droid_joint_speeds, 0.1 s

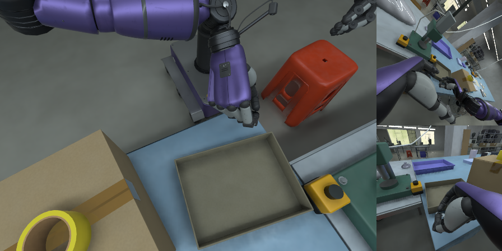R joints 86 52 -101 130 24 -78 141, 739 -235 94, 35 43 -83, 77 -63 0, 1, tips 28 62 196, 31 100 198, 11 78 115, -17 73 102, -38 72 93. L joints 32 45 -27 139 63 -54 105, 572 56 333, -12 -98 -16, -93 5 35, 168, tips 26 18 216, 37 -182 218, 7 -183 219, -22 -184 213, -49 -181 180. Torso joints 393. Camera 941 -565 669, -41 16 -90, 41 91 -2

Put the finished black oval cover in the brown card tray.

[0.15, 0.20, -0.04, -0.41, 0.21, 0.75, -0.54, 1.00, 0.000, 0.000, 0.000, 0.000, 0.000, 0.000, 0.000, 0.000, 0.000, -0.005, 0.010, -0.009, -0.004, 0.009, -0.020, 0.02, 0.00, 0.00, 0.00, 0.01, -0.02, 0.01, 0.00, 0.000, 0.000, 0.000, 0.000, 0.000, 0.000, 0.000, 0.000, 0.000, 0.000, 0.000, 0.000, 0.000, 0.000, 0.000, -0.009]
